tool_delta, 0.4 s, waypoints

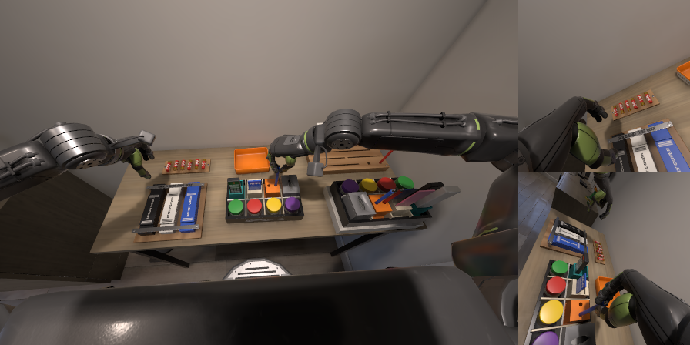R 62 431 308, -4 100 3, -89 -5 45, 0, tips 15 38 124, 24 51 125, 7 55 126, -10 41 60, -20 38 55. L -335 419 309, 0 100 0, 31 0 -95, 57, tips 15 -10 124, 24 -83 126, 7 -83 125, -10 -41 66, -22 -39 60. Base. Head -3 56. Camera 620, 0 83 56, 100 0 0

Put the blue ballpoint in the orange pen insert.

R502500532501499500499t500504499i499499499m500497499r500500500l501500500 L500500500500500500500t500500500i500500500m500500500l500500500 B500500500 E500500
